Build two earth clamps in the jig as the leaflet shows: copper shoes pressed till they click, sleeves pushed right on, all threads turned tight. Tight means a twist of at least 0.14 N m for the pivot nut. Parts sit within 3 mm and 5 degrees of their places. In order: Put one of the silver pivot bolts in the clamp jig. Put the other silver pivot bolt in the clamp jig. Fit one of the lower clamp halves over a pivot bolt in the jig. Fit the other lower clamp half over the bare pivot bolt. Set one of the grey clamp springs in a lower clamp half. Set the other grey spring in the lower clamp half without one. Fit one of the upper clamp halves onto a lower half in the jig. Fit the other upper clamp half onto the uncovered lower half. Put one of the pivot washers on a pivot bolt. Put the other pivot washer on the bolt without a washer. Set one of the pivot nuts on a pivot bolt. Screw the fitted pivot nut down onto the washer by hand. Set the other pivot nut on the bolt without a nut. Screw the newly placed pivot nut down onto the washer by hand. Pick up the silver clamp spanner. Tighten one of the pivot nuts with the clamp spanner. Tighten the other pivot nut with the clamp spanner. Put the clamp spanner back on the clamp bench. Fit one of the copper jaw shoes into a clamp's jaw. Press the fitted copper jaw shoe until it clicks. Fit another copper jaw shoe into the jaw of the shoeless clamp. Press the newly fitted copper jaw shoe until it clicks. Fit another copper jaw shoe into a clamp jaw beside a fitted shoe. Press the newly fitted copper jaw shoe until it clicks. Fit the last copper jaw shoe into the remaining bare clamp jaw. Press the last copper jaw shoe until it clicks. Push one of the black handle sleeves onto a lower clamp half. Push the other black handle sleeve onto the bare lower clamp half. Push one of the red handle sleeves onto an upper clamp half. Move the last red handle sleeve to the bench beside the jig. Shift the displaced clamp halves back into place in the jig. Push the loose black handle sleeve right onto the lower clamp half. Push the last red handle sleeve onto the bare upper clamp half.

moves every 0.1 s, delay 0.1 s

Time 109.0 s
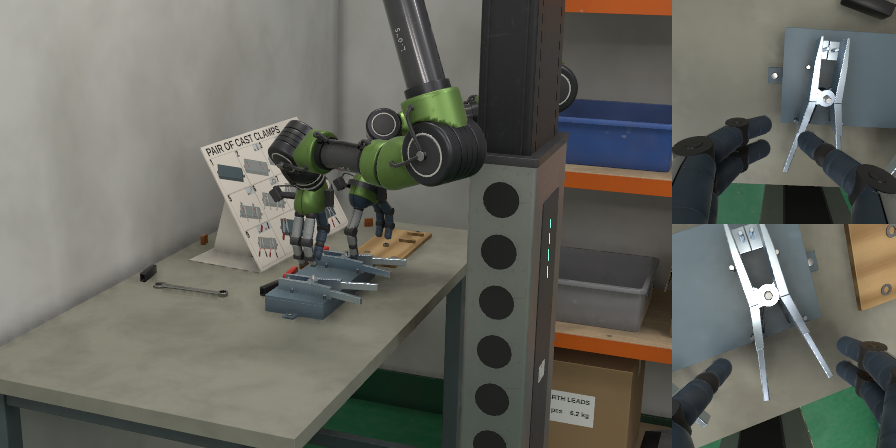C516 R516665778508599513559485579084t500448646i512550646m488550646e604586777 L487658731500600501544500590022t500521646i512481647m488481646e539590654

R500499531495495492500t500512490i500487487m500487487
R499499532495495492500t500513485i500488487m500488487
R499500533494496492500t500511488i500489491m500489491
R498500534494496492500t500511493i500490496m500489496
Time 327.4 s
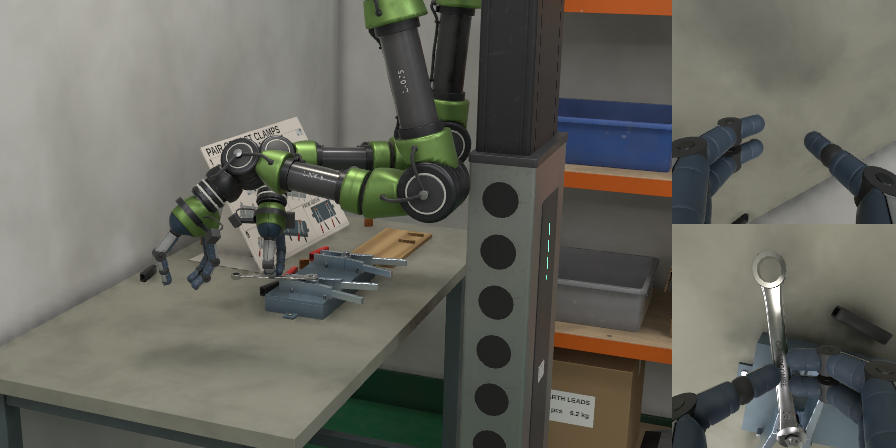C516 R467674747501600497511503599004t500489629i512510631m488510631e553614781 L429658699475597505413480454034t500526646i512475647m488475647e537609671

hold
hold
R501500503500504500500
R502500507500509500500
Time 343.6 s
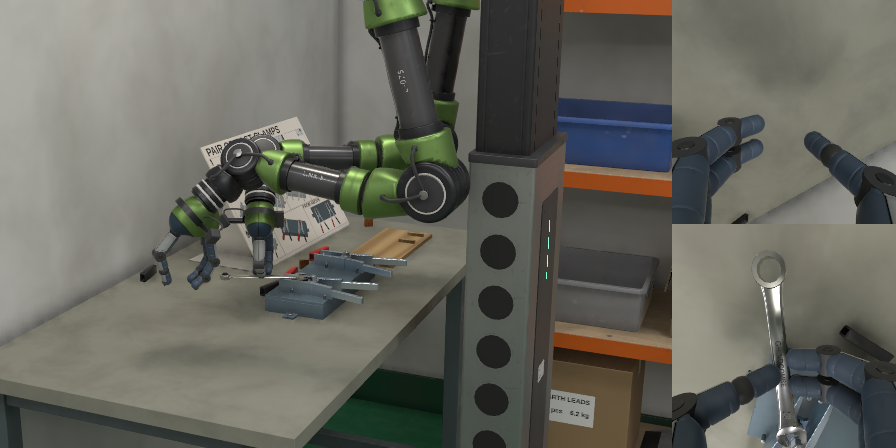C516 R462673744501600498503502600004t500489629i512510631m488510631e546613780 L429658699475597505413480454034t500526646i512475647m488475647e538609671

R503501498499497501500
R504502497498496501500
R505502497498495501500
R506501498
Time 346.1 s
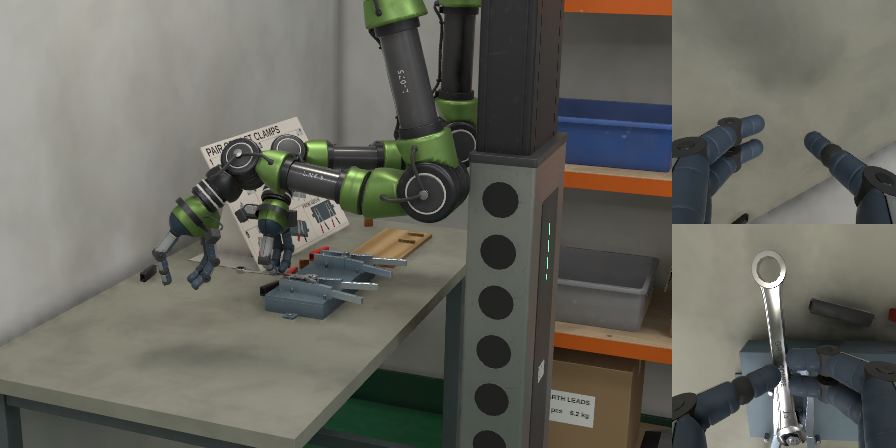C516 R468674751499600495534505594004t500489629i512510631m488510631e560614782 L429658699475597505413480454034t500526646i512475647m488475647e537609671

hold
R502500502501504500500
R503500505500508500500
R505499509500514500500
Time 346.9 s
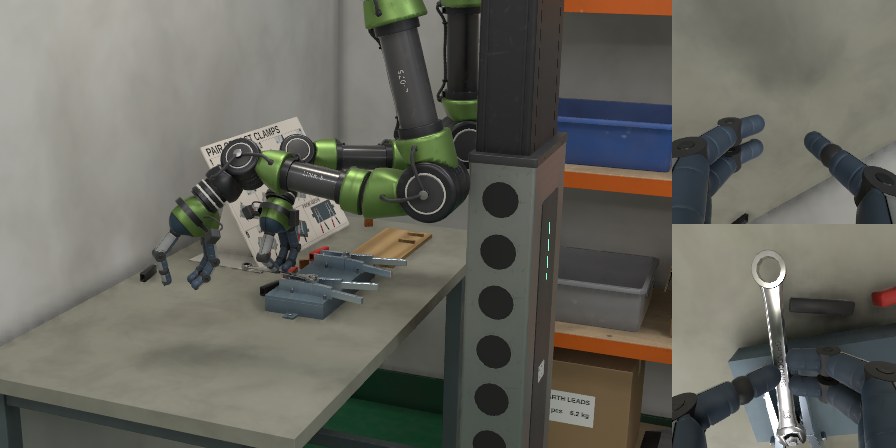C516 R470674756499600496555504584004t500489629i512510631m488510631e567613783 L428658699475597505413480454034t500526646i512475647m488475647e537609671

R506499507500514500500
R504499504500508501500
hold
hold
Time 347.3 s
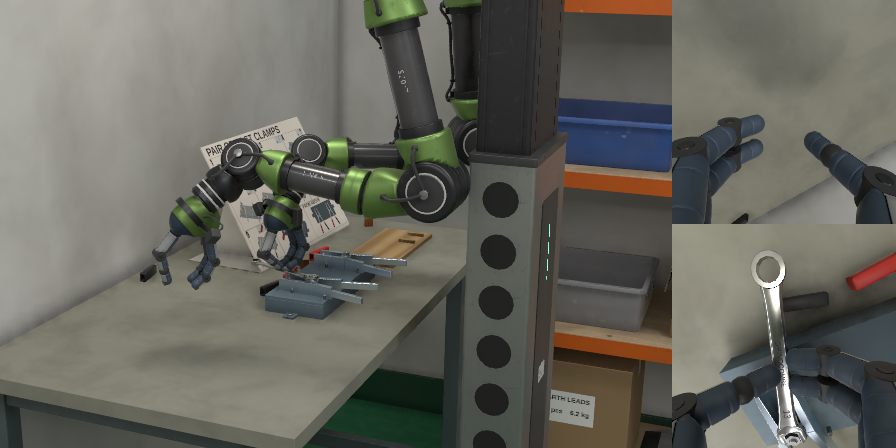C516 R472674758498600496567504574004t500489629i512510631m488510631e571613784 L429658699475597505413480454034t500526646i512475647m488475647e537609671

hold
R502500501500503500500
R504500503500507500500
R507499506500513500500
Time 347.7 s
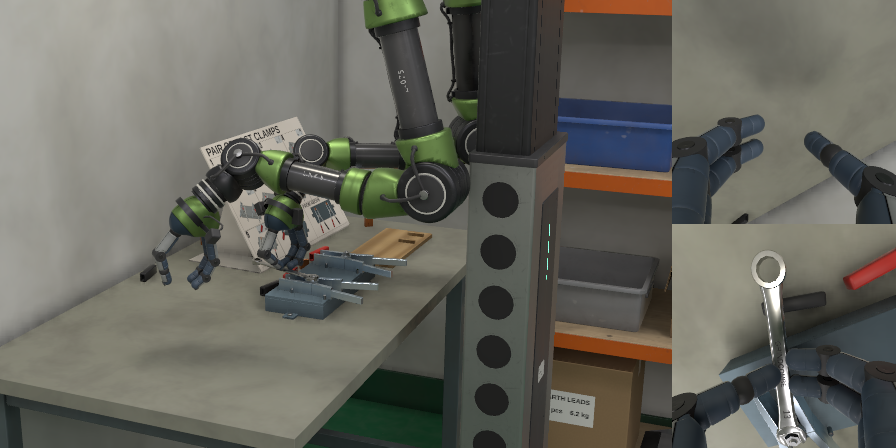C516 R472674758497600496568505573004t500489629i512510631m488510631e571613784 L429658699475597505413480454034t500526646i512475647m488475647e537609671

R510499508500518500500
R512499509500522500500
R513499508500523500500
R511499507500519500500
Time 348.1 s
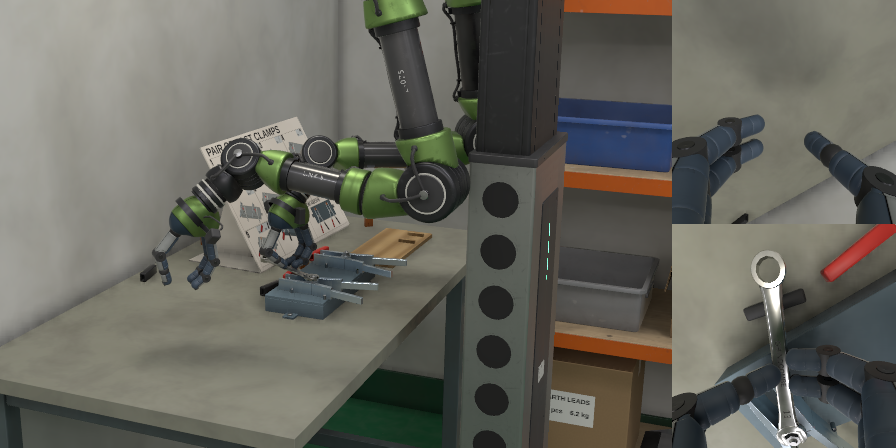C516 R475674761497600497582504557004t500489629i512510631m488510631e577611785 L429658699475597505413480454034t500526646i512475647m488475647e537609671

R508500504500514500500
R504499502500508500500
hold
R501499500
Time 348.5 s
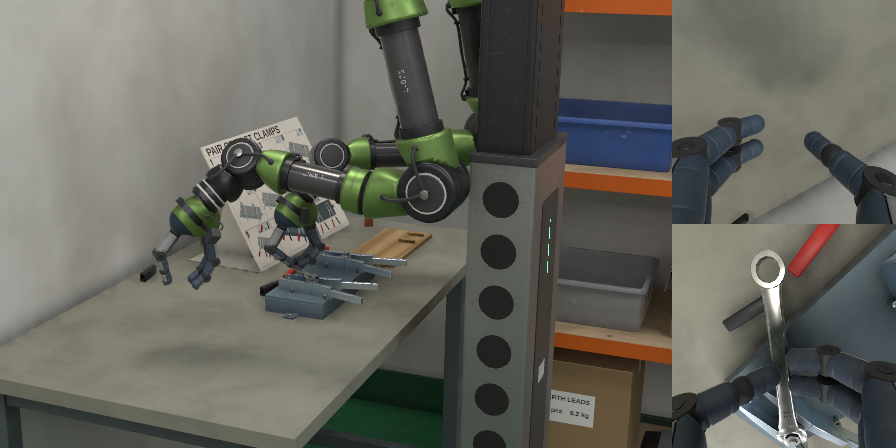C516 R478674763497600497590504544004t500489629i512510631m488510631e580611786 L429658699475597505413480454034t500526646i512475647m488475647e537609671

hold
hold
R499500499500499500500
R499500499500498500500
R498500499500497500500
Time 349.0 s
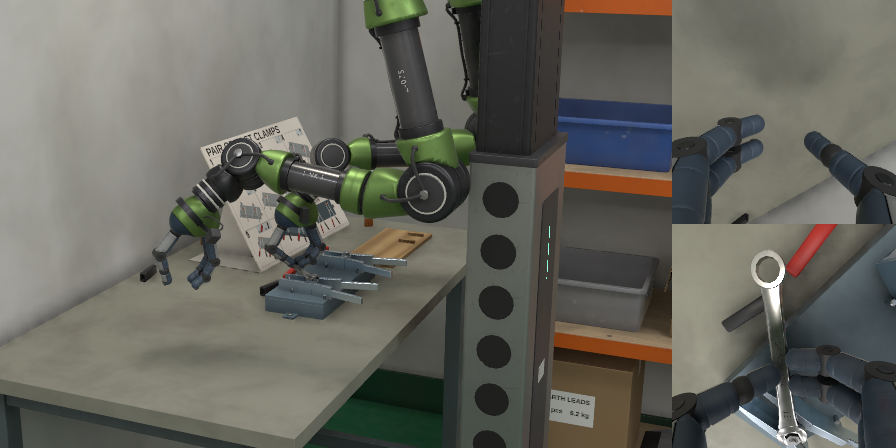C516 R478674763497600497589504545004t500489629i512510631m488510631e580611786 L429658699475597505413480454034t500526646i512475647m488475647e537609671

hold
R498499500500498500500
R498499501
R497499503
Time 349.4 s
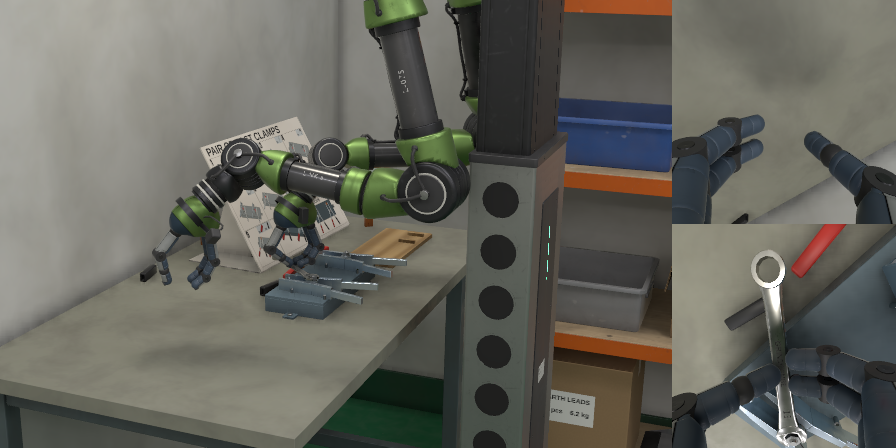C516 R477674763497600497588504547004t500489629i512510631m488510631e579611785 L429658699475597505413480454034t500526646i512475647m488475647e537609671

R496499504
R496499505
R495499505
R495499505
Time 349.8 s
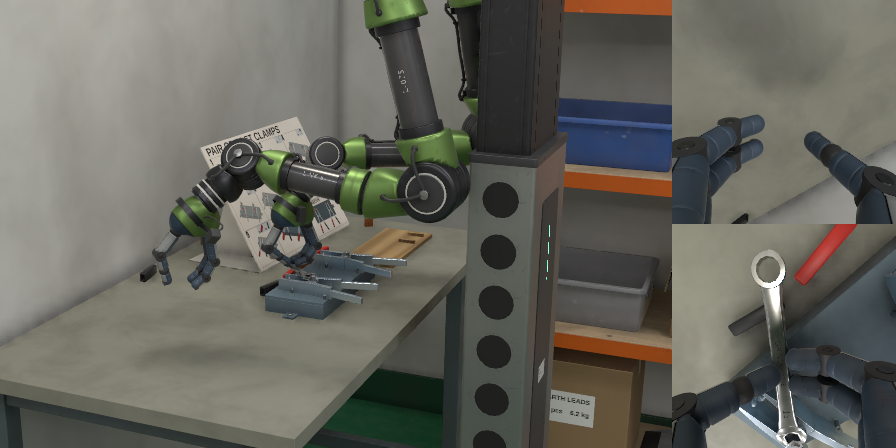C516 R475674764497600497588504547004t500489629i512510631m488510631e578611785 L429658699475597505413480454034t500526646i512475647m488475647e537609671

R495498505
R496496504
R498494503
R498488499500496500500
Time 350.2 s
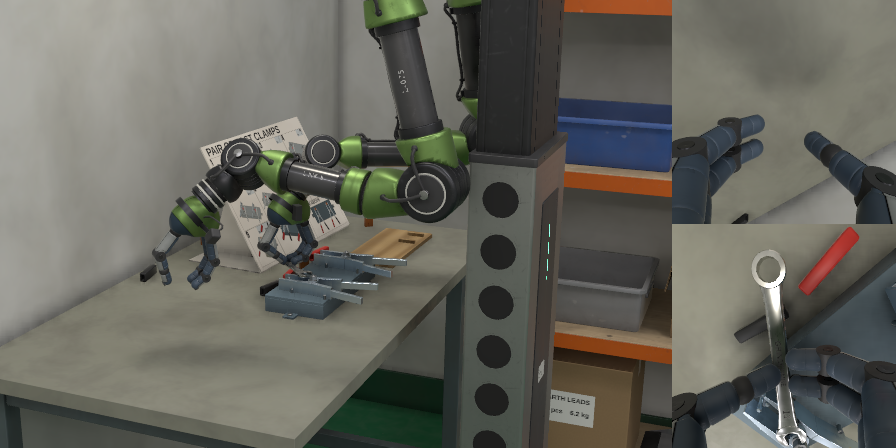C516 R474673766497600497588504547004t500489629i512510631m488510631e577612784 L429658699475597505413480454034t500526646i512475647m488475647e537609671

R497483495501491500500
R493482488501483499500
R490486482501476498500
R488490478500470498500
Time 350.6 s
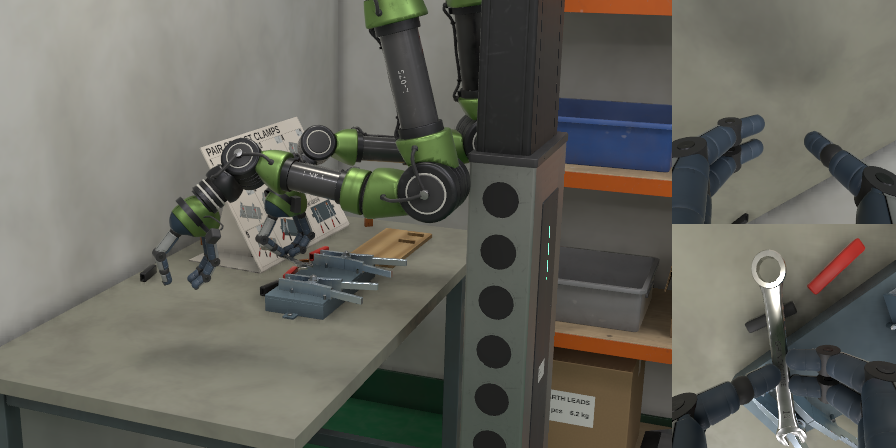C516 R472668763498600498579503561004t500489629i512510631m488510631e572612784 L429658699475597505413480454034t500526646i512475647m488475647e537609671

R487493476500467498500
R487496476500466498500
R488499476500466499500
R489501475500466500500
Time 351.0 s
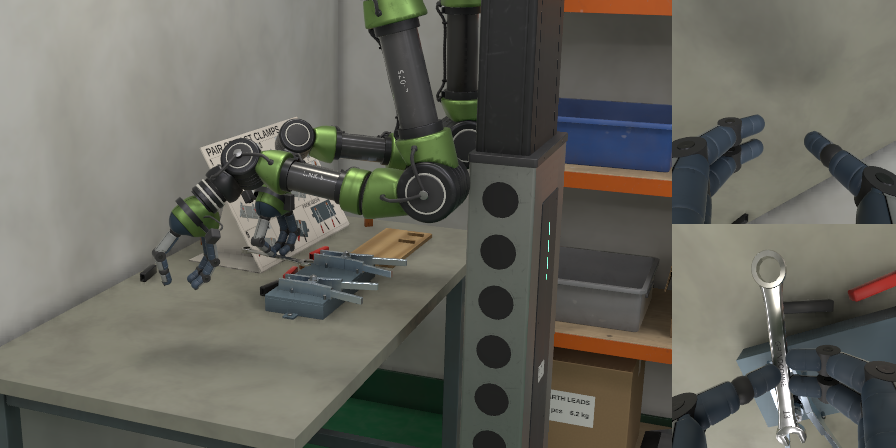C516 R467667755501600498550501587004t500489629i512510631m488510631e561614783 L428658699475597505413480454034t500526646i512475647m488475647e537609671

R489503475500467500500
R489506476500468500500
R490510478500471500500
R493514484499478500500
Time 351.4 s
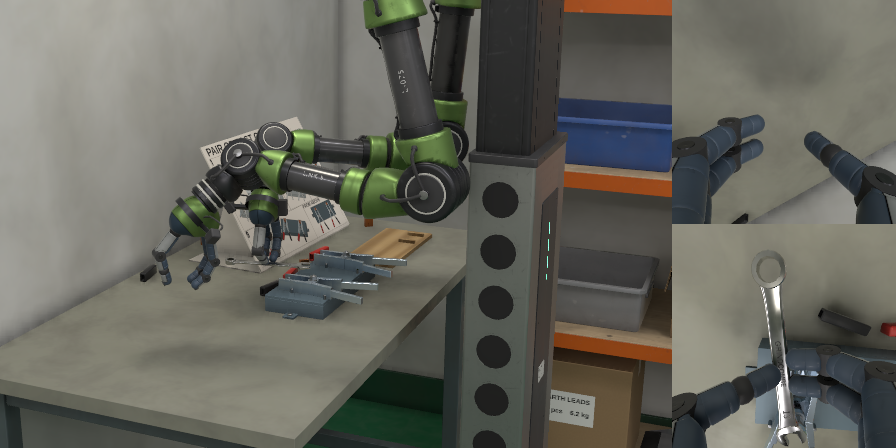C516 R462670746502600499510500600004t500489629i512510631m488510631e549613781 L428658699475597505413480454034t500526646i512475647m488475647e537609671

R496515489499486500500
R499511495
R501505498500497500500
hold
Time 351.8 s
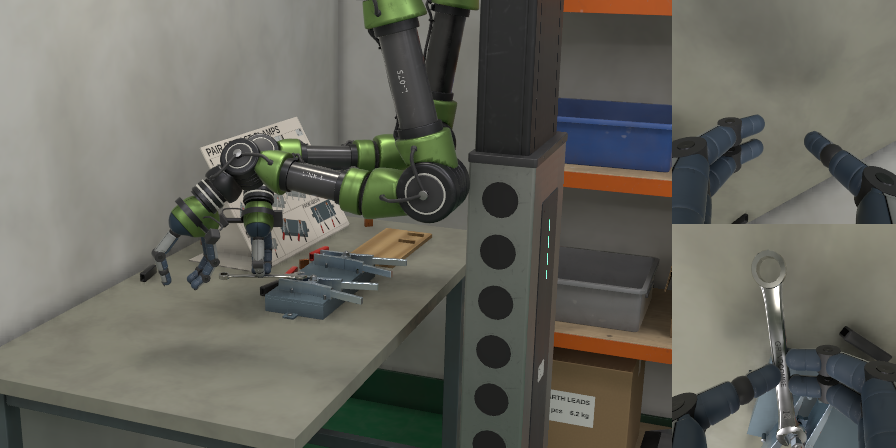C516 R462673744502600499501501600004t500489629i512510631m488510631e545613780 L428658699475597505413480454034t500526646i512475647m488475647e538609671

hold
hold
R502500500499500500500
R504501500497500501500
R505502501496500501500
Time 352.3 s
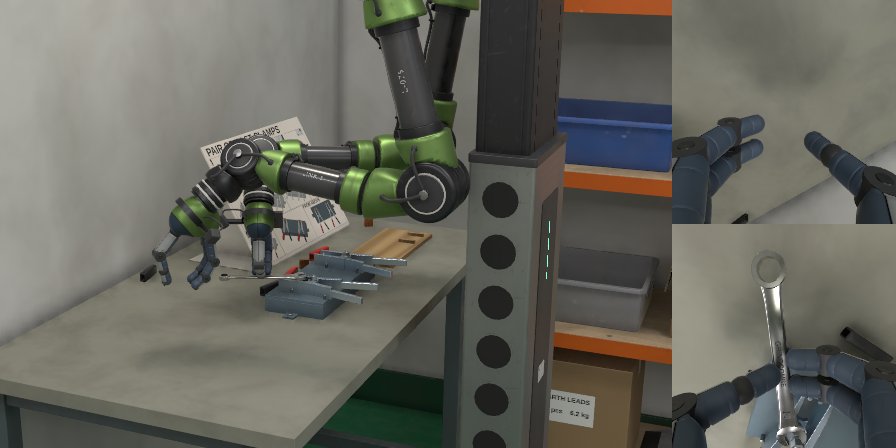C516 R462674744502600497500503600004t500489629i512510631m488510631e546613780 L428658699475597505413480454034t500526646i512475647m488475647e537609671

R506502501
R506500501498500501500
R506499501
R507499501
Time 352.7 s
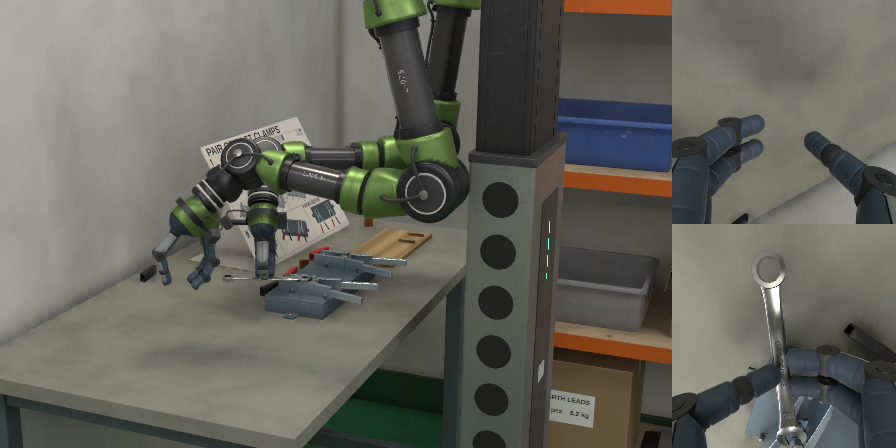C516 R464674744501600495500505600004t500489629i512510631m488510631e548613780 L428658699475597505413480454034t500526646i512475647m488475647e537609671

R507500502
R508500502
R508500502
R508500502
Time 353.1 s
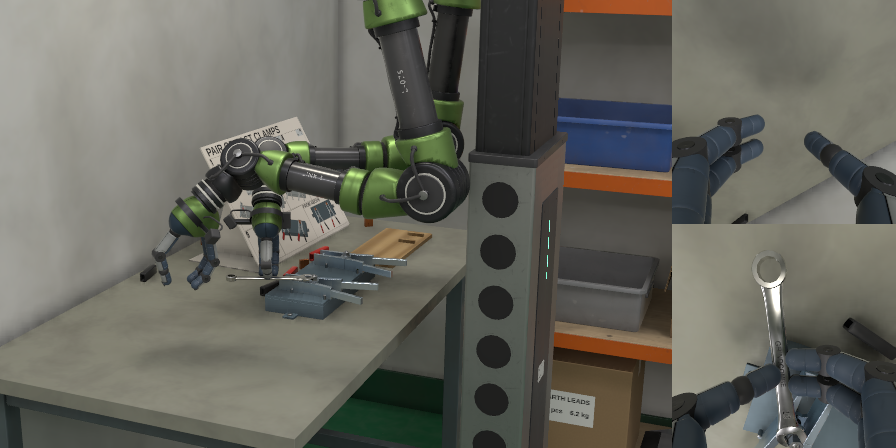C516 R465674744500600495501505600004t500489629i512510631m488510631e550613781 L428658699475597505413480454034t500526646i512475647m488475647e537609671

R507500502
hold
hold
hold
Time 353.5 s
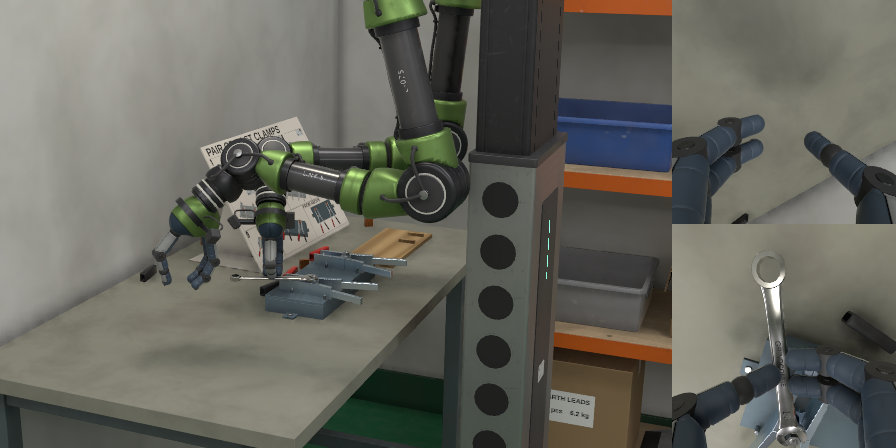C516 R467674745501600495500505600004t500489629i512510631m488510631e551613781 L429658699475597505413480454034t500526646i512475647m488475647e538609671

hold
R501499502500503500500
R501499505500508500500
R502499510500515500500
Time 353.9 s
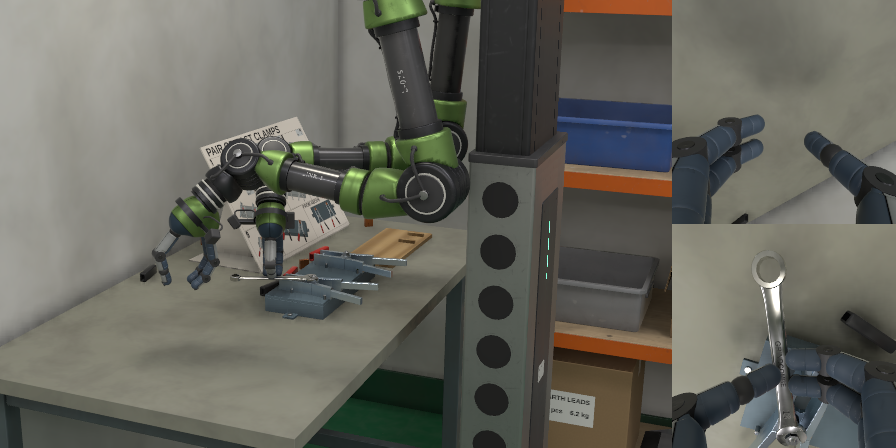C516 R467674746501600495506505600004t500489629i512510631m488510631e552613781 L428658699475597505413480454034t500526646i512475647m488475647e537609671

R502499514500519500500
R503499513500519500500
R503499510500515500500
R502499506500509500500
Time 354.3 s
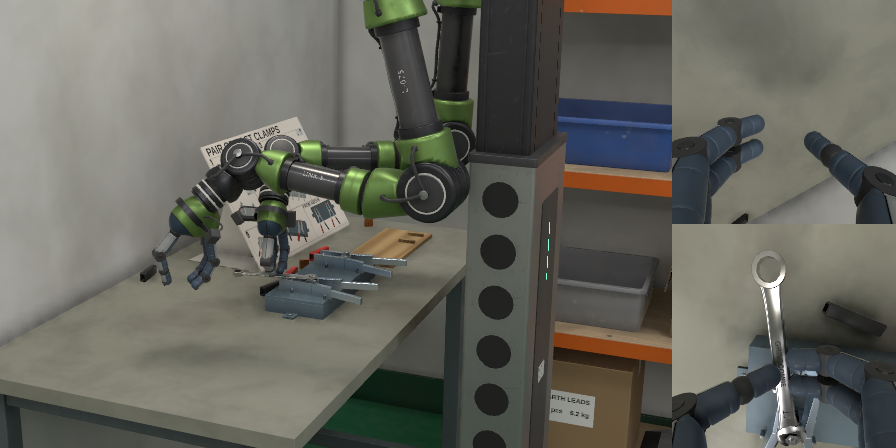C516 R468674750500600495526505596004t500489629i512510631m488510631e557614782 L429658699475597505413480454034t500526646i512475647m488475647e537609671

hold
hold
hold
R502499502500504500500
R503499505500508500500
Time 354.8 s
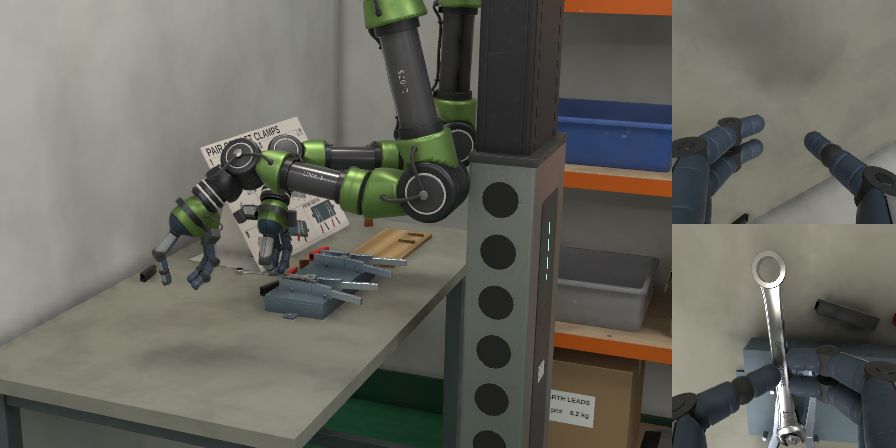C516 R468674750500600495528505596004t500489629i512510631m488510631e558614782 L428658699475597505413480454034t500526646i512475647m488475647e537609671

R505499510500515500500
R506499513500519500500
R506500512500519500500
R505499509500515501500
